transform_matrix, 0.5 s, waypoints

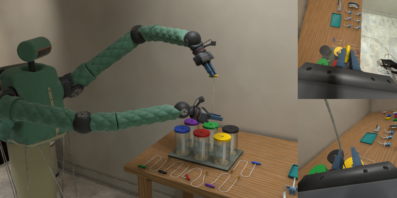R 1012 535 262, 58 76 -29, 79 -61 0, 24. L 988 506 498, 59 5 -81, 9 -100 1, 13. Camera 1930 -906 922, -67 67 -31, 72 70 -4
right matrix: 0.178 0.794 0.581 1.012 0.234 -0.608 0.759 0.535 0.956 0.001 -0.294 0.262; gripper: 0.024
left matrix: 0.803 0.093 0.588 0.988 0.078 -0.996 0.050 0.506 0.591 0.006 -0.807 0.498; gripper: 0.013

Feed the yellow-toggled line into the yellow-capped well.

right matrix: 0.175 0.793 0.584 1.011 0.232 -0.610 0.758 0.531 0.957 0.002 -0.291 0.266
left matrix: 0.802 0.092 0.590 0.986 0.076 -0.996 0.051 0.502 0.592 0.004 -0.806 0.502; gripper: 0.000
